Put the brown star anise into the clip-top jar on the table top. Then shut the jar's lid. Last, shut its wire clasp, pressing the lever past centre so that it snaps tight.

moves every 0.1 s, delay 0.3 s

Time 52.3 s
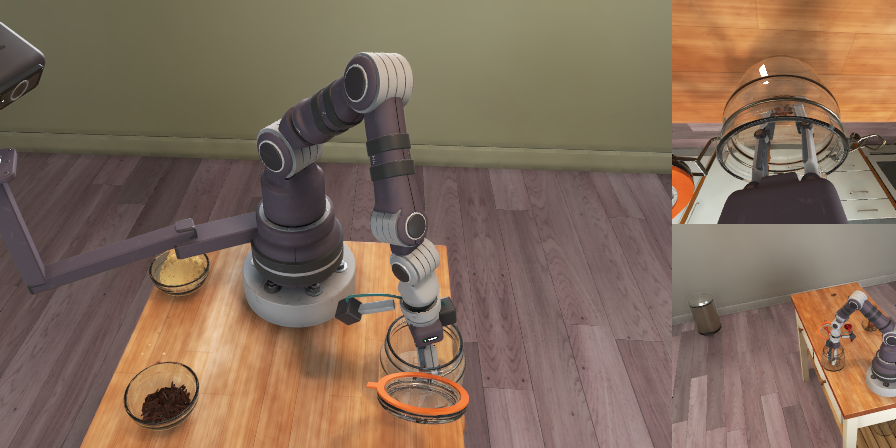C539 R526653369516599503480500598025e509566391

hold
R500500500500500500510
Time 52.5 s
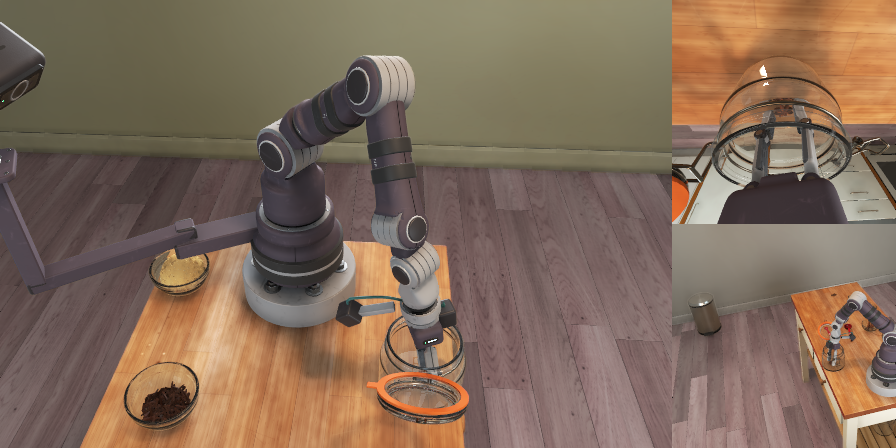C539 R526653369516599503480500598025e509567391

R500500500500500500509
hold
hold
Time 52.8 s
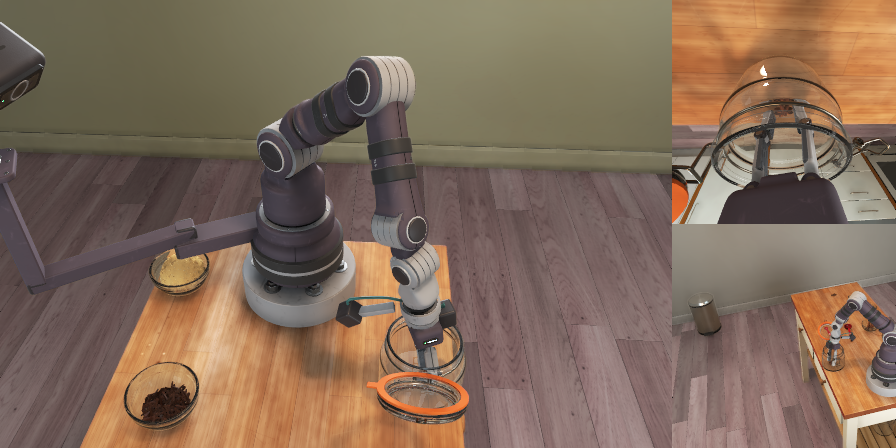C539 R526653369516599503480500598025e509567391

R500498500
R498490499
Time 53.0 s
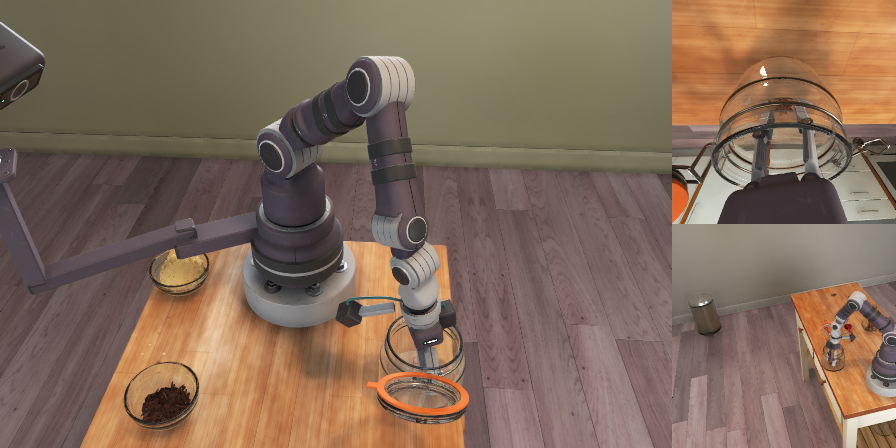C539 R526653369516599503480500598031e509567391

R496478499
R494463498
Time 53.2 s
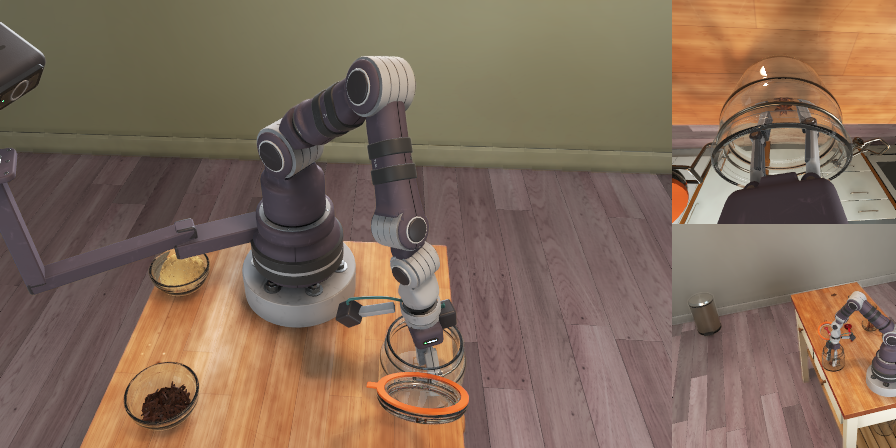C539 R526653369516599503480500598034e509567391

R492451498
R491447498499498500500
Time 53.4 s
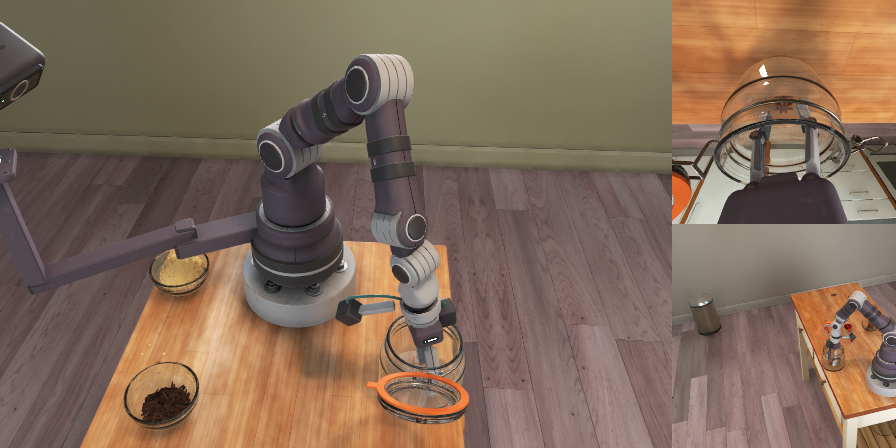C539 R526652369516599503480500598034e509566391

R491448498497495501500
R492456498494489502500
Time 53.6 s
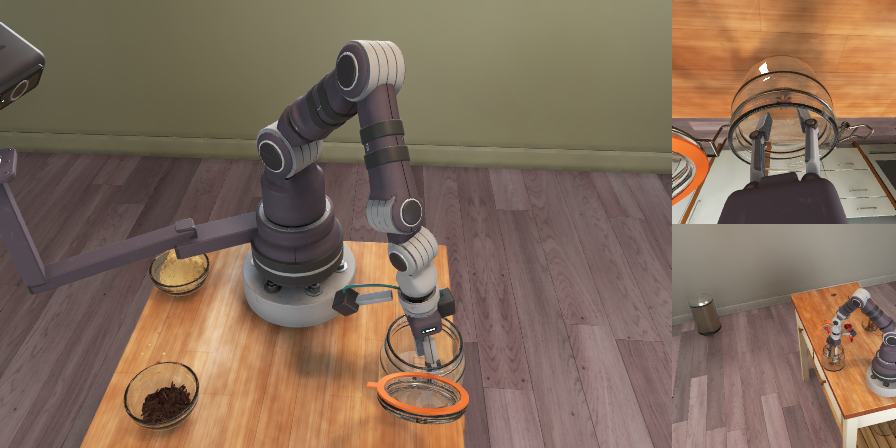C539 R525646369516599503480500598034e507564393

R494464497491484504500
R495472495488480505500
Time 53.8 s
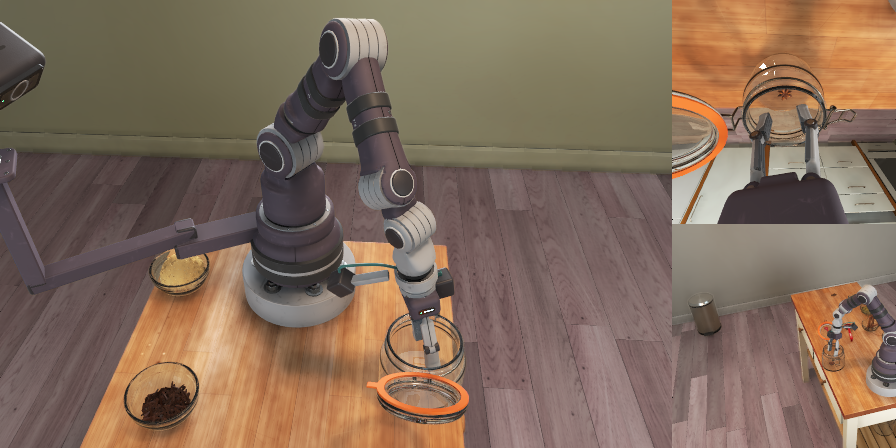C539 R523638368516599503479501598034e503559396

R496476492487479506500
R497479489487478506500
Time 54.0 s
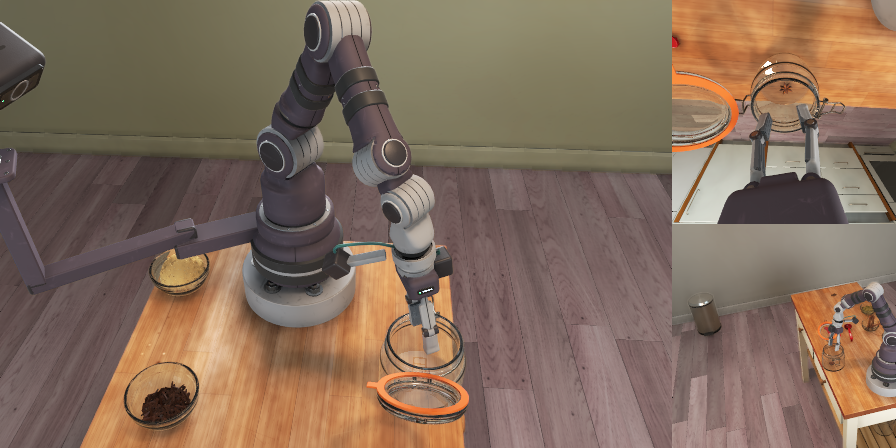C539 R522631368515599500474504597034e499556400

R497481486488478507500
R498483484488478508500
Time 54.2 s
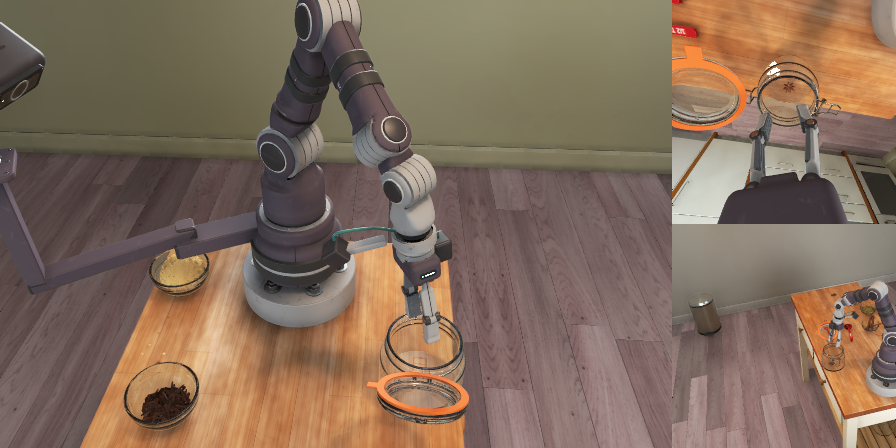C539 R521627367513599496464509593034e496554403

R498485482488478509500
R498487480488478509500
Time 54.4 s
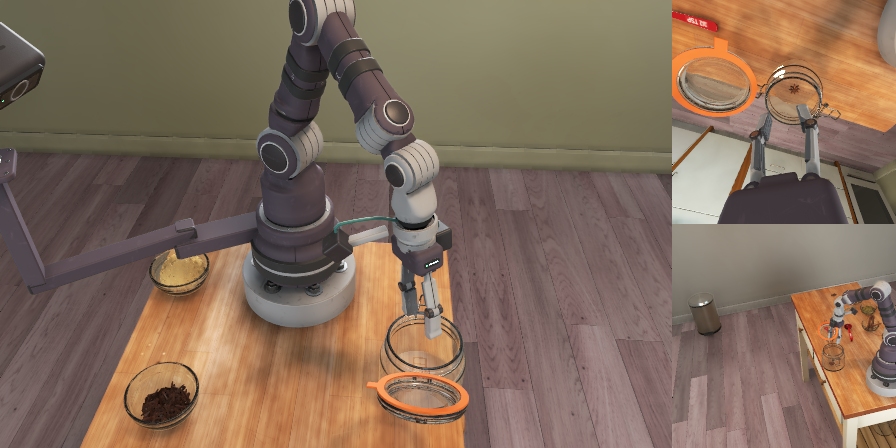C539 R521624366511599490453514587034e495553405

R498489478488478509500
R498490476489478510500
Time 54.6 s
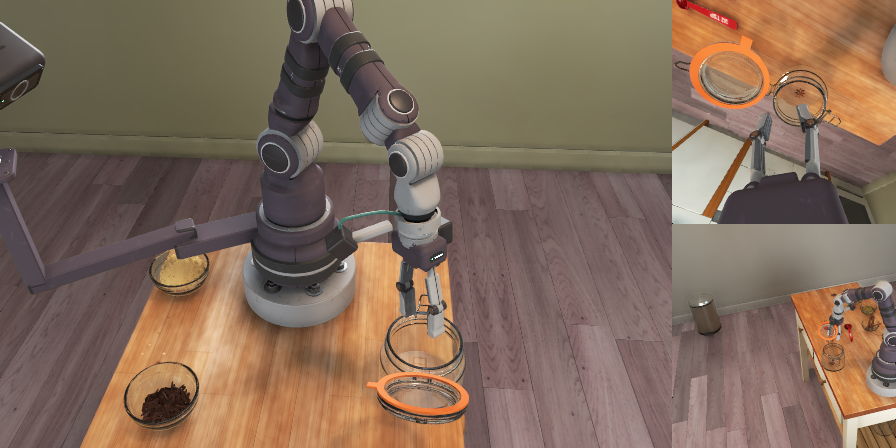C539 R521621363508599485443517580034e494553406

R498491475489478511500
R498491475489478512500
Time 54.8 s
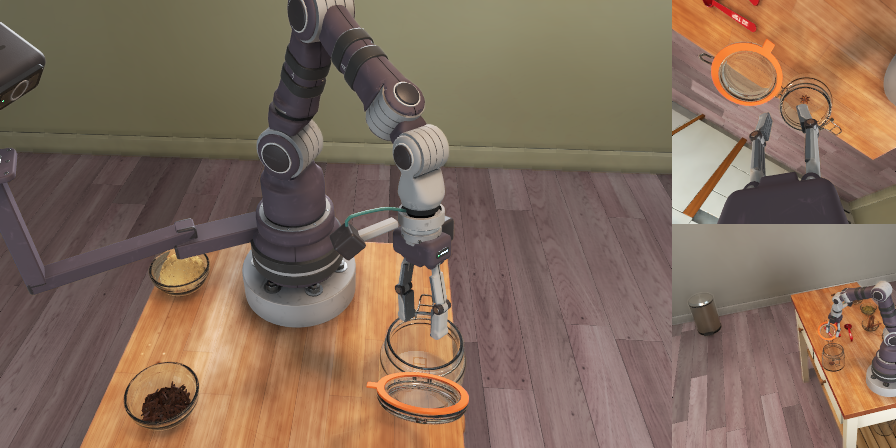C539 R520619360505598480433519572034e495553407

R498491475489479512500
R498492473490479513500
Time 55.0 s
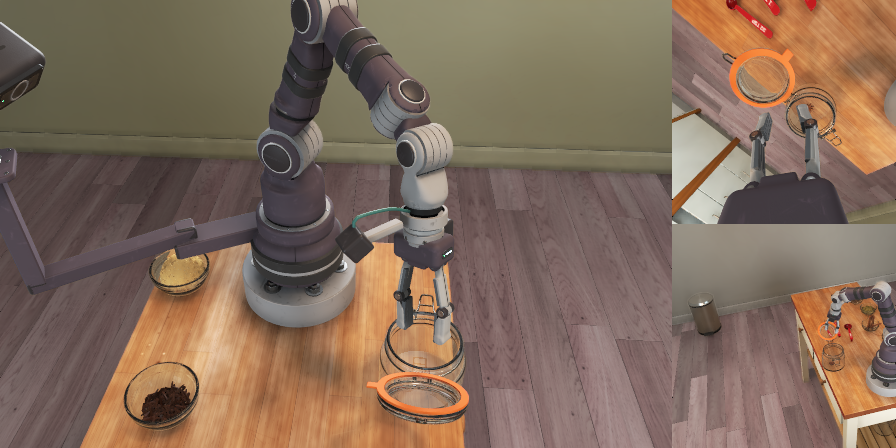C539 R520618357503597474424519562034e495553406

R498493471490479513500
R497497468491479514500
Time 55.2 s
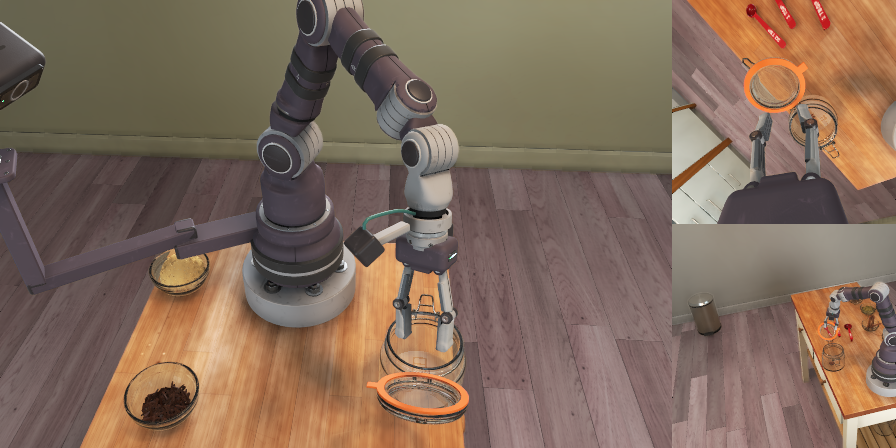C539 R520616353500595469416517552034e497554406

R496500466491480514500
R496503468493484512500
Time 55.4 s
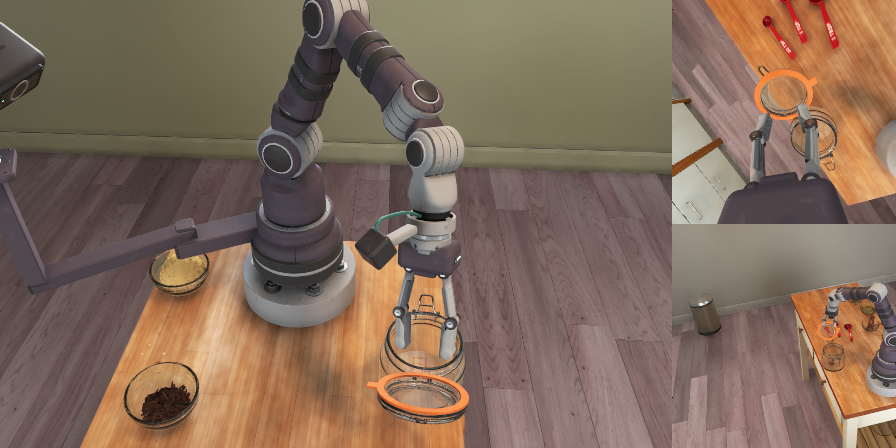C539 R519615349498593464410514542034e498554405

R496504474494488509500
R497504482496493506500
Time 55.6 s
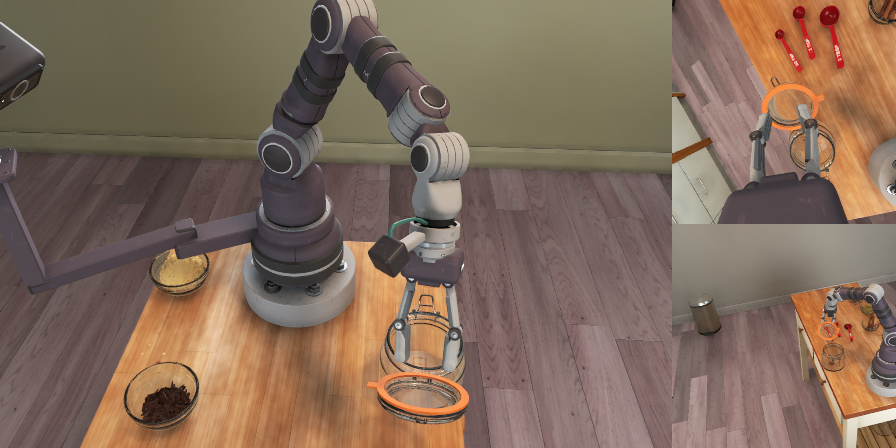C539 R519615344495591459405509531034e500555404

R498503489498496503500
hold
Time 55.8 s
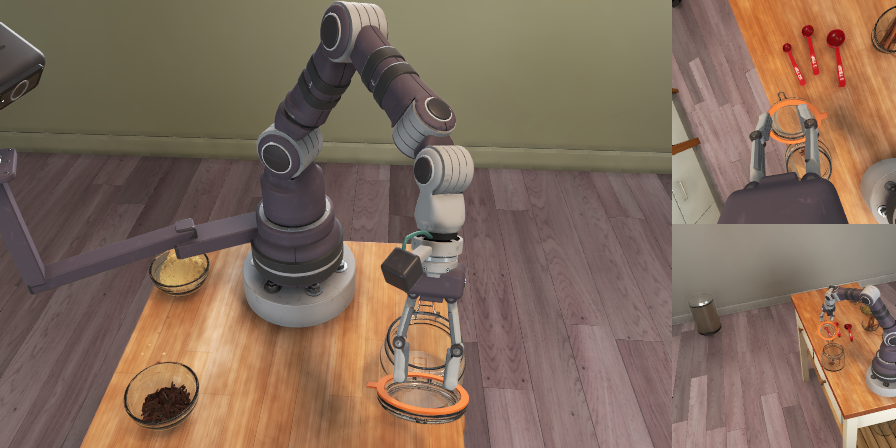C539 R518615339493589455402503522034e503557402

hold
hold
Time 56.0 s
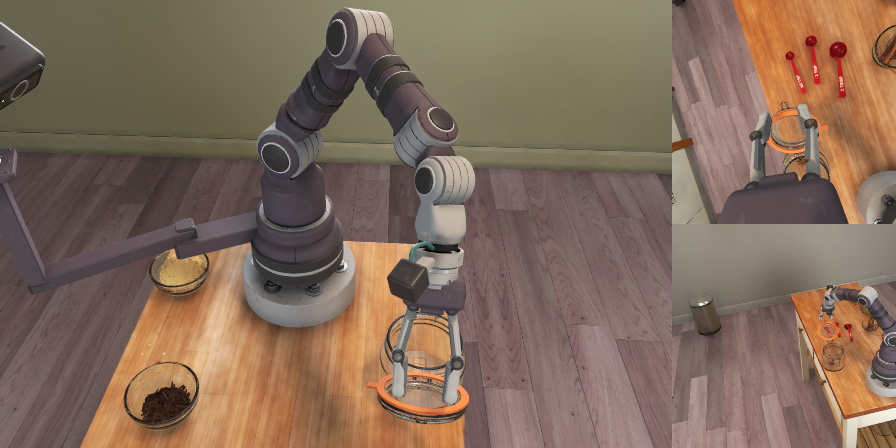C539 R518616336492588453402501518034e504558400

hold
R499506497
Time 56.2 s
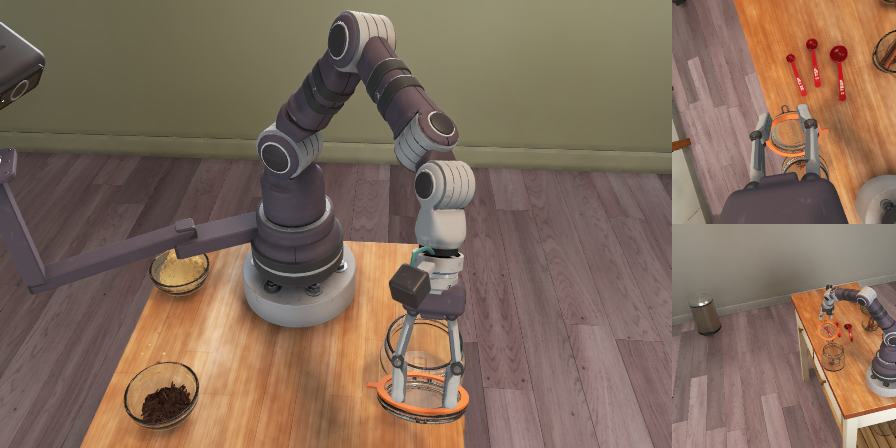C539 R518616335492588453401500517034e505559400

R499512494
R499516491
R499517490
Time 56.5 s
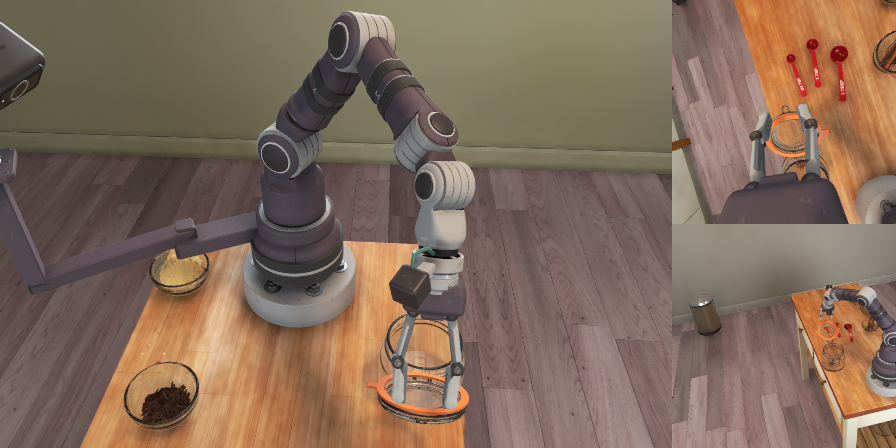C539 R518616335492588453401500517034e505559399

R499513493
hold
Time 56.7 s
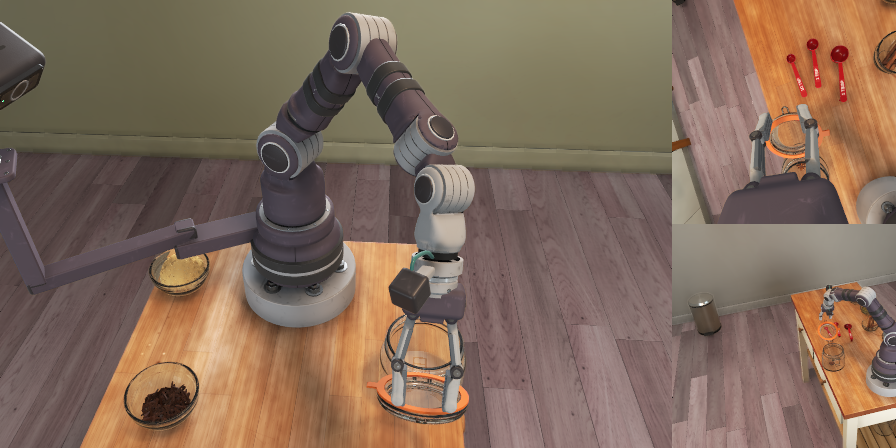C539 R517617334492588453401500517034e505560399

hold
hold
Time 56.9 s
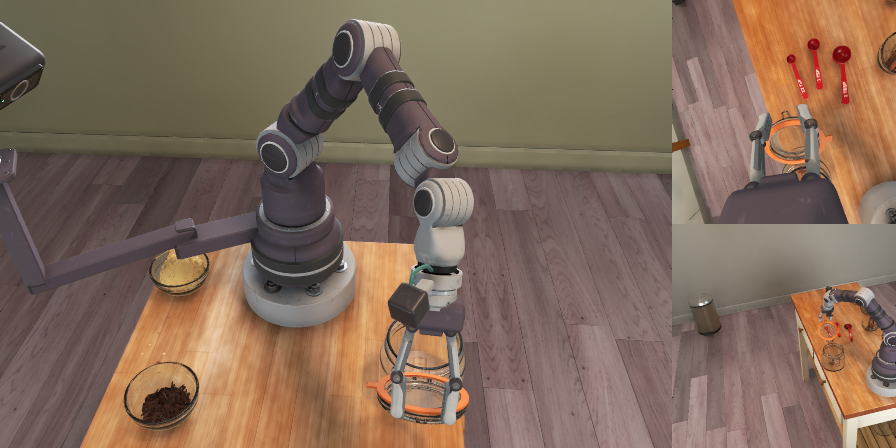C539 R517620333492588453401500517034e506561397

hold
R500500500500499500476
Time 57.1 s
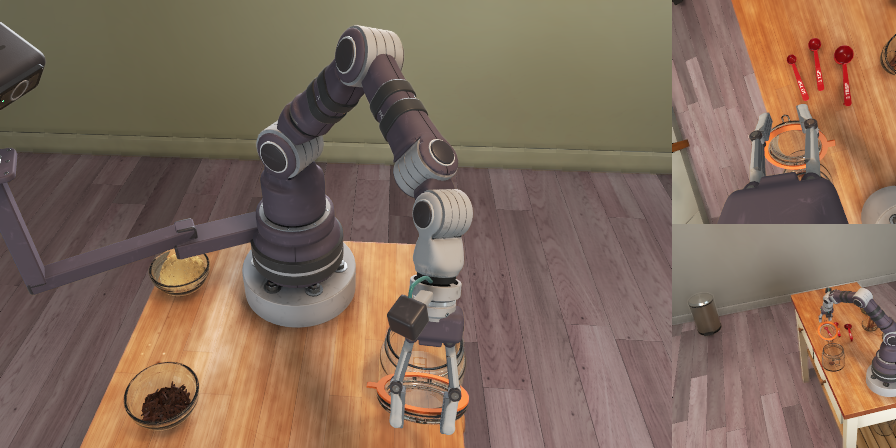C539 R517622332492588453401500517034e507562396

hold
hold
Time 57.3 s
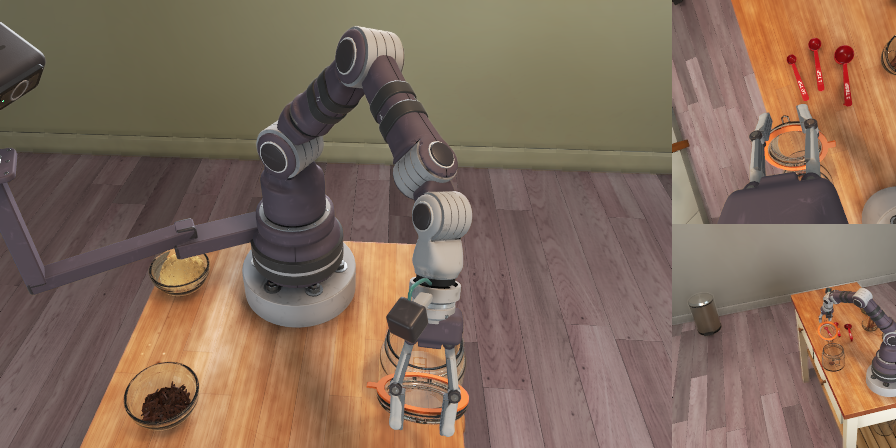C539 R517622332492588453401500517034e507562396

hold
hold
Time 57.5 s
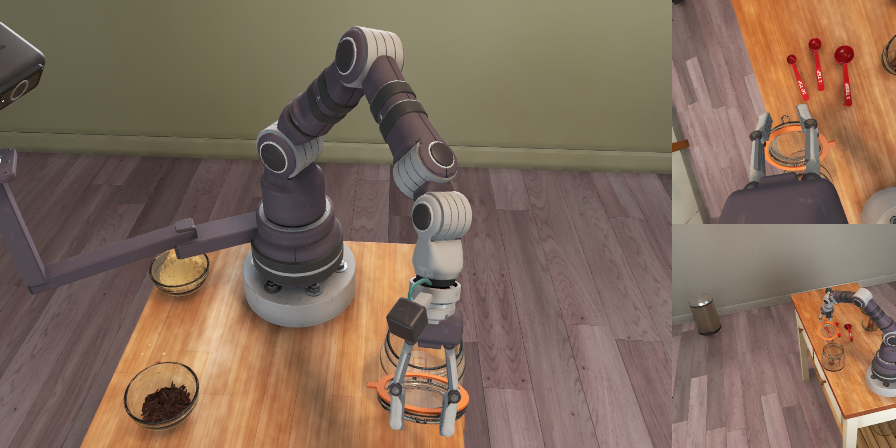C539 R517622332492588453401500517032e507562396

hold
R500499501
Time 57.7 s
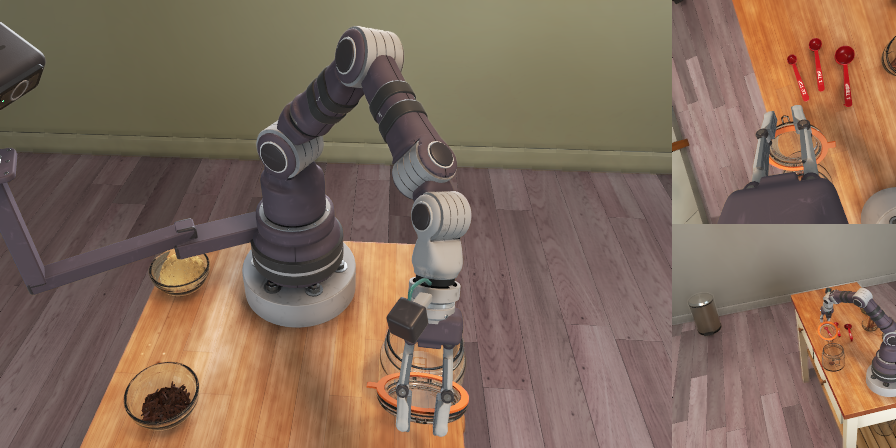C539 R517622332492588453401500516017e507562396

R501492505
R502484511502500500500
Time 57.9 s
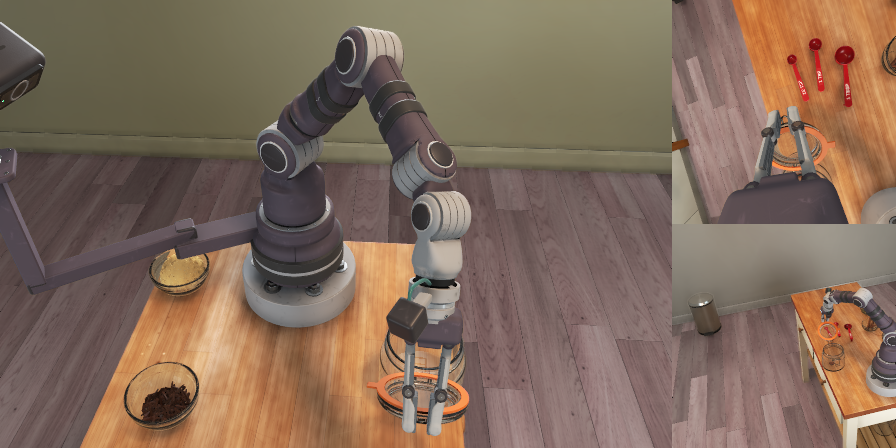C539 R517622332492588453401500516010e507562396

R503477517503500500500
R504474522505500499500
R505475527
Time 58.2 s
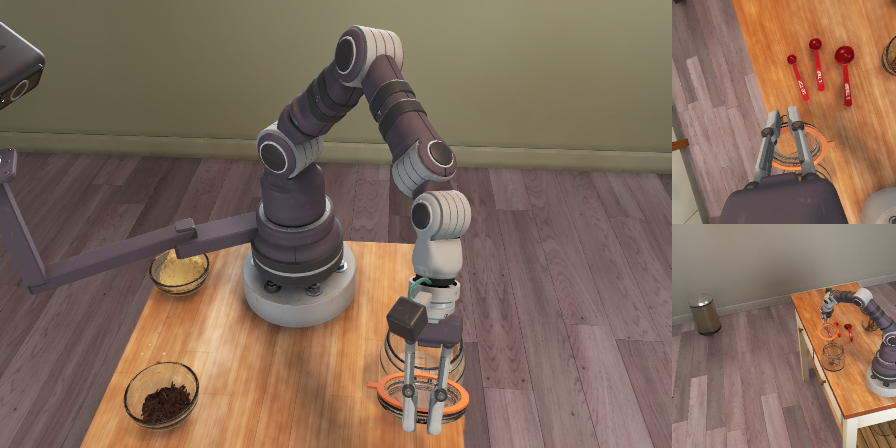C539 R517621332492588453401500516010e506561396

R506477530
R506482532496501501500
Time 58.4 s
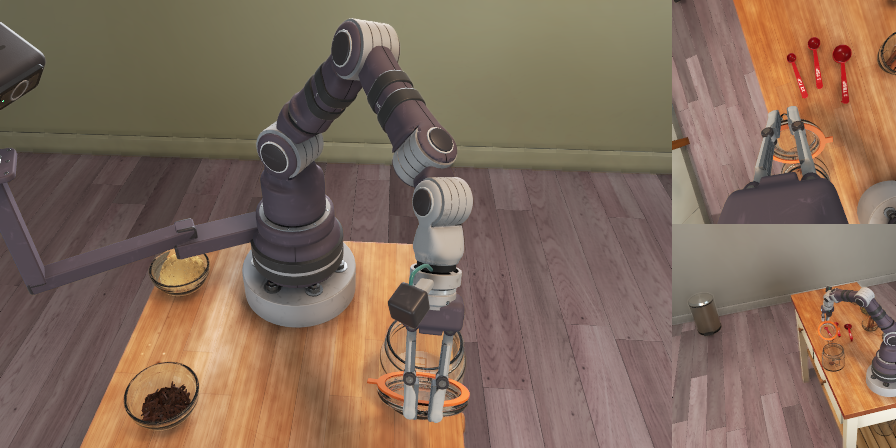C539 R517618334492588454401500516010e505560398

R505486533489501502500
R505490531485501503500
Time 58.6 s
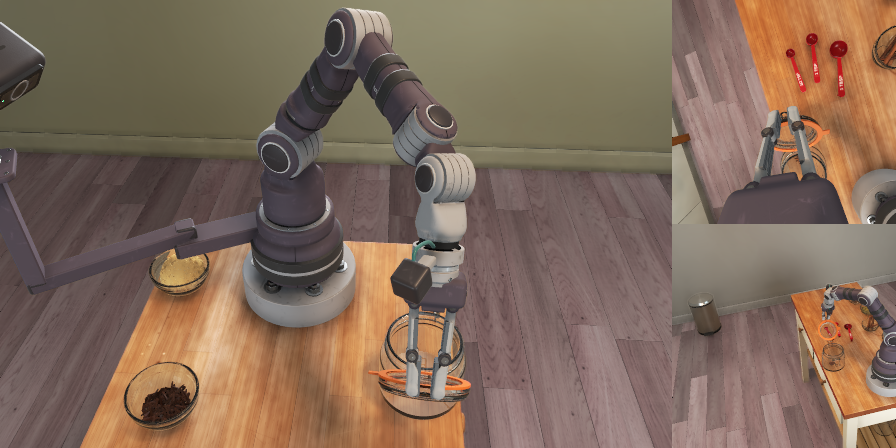C539 R518614338493590456401500516010e504558401

R503493527485500503500
R502496519489500502500
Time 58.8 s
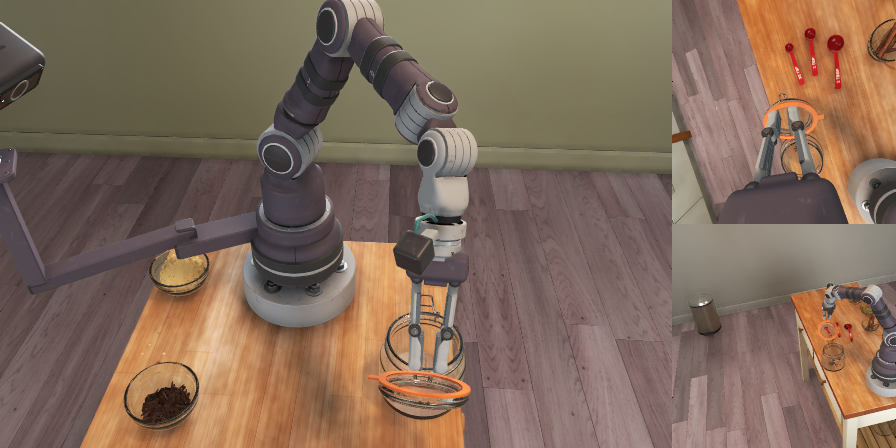C539 R519611343493590456401500516010e501556405

R501498512493500502500
hold
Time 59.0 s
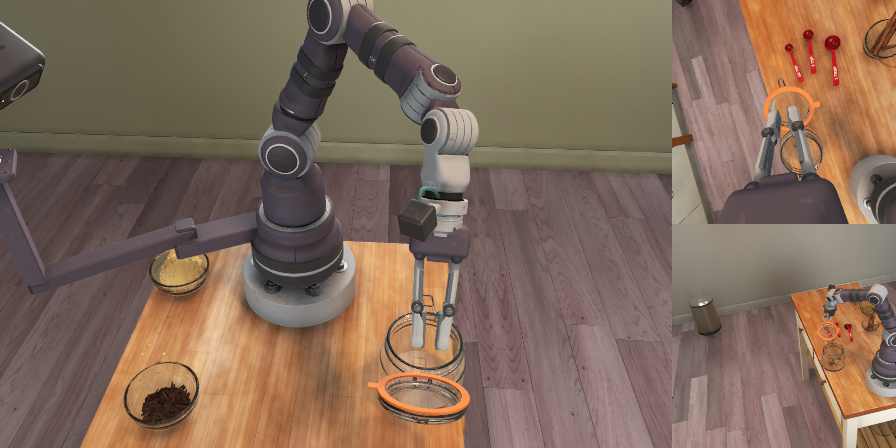C539 R520609348492586449401500517010e499554409

hold
hold
